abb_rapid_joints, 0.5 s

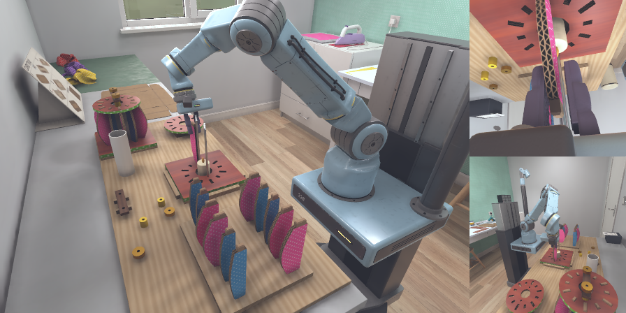R joints 11 43 -52 96 13 99 -17, 441 -292 146, 0 38 -92, -100 0 0, 14. Torso joints 447. Base. Camera 677 475 540, -38 -76 -53, -89 45 0
MoveAbsJ [11.1,43.0,-51.6,96.0,13.3,98.7,-17.1], vmax, fine, tool0;
g_MoveTo 14.5;
Set_torso [446.6];
Set_base [0.0,0.0,0.0];

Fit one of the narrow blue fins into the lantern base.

MoveAbsJ [10.9,39.5,-51.2,92.9,7.7,103.6,-16.1], vmax, fine, tool0;
